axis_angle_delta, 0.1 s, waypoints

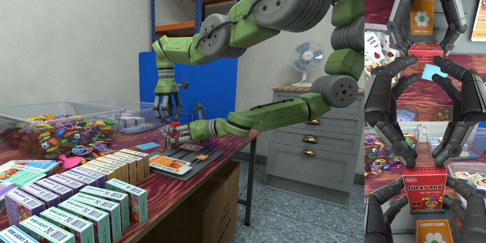R 546 -46 58, 97 -1 -26, -1 -100 0, 59, tips 18 -37 146, 18 38 146, -18 38 146, -18 -37 146. L 576 -47 112, -6 0 -100, 0 100 0, 25, tips 18 20 147, 18 -21 146, -18 -20 146, -18 20 147. Base. Camera 98 622 269, 52 -83 -20, -85 -53 1

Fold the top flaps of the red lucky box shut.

right position: 0.1 -0.1 0.0; gripper: 4.5; thumb: 0.0 0.3 0.0; index: 0.0 -0.4 0.0; middle: 0.0 -0.4 0.0; ring: 0.0 0.2 0.0
left position: 0.0 0.0 0.0; rotation: -0.20 -0.97 0.16 0.2; gripper: 2.6; thumb: 0.0 0.0 0.0; index: 0.0 0.0 0.0; middle: 0.0 0.0 0.0; ring: 0.0 0.0 0.0
base: 0.0 0.0 0.0
